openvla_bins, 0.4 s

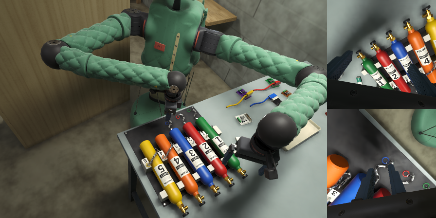R 21 31 977, -12 65 75, 7 -75 66, 27. L 260 186 689, -12 64 76, -96 -27 8, 110. Camera 832, 12 -64 -76

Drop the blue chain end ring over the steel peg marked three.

128 126 132 127 130 130 62 128 128 128 128 128 128 255
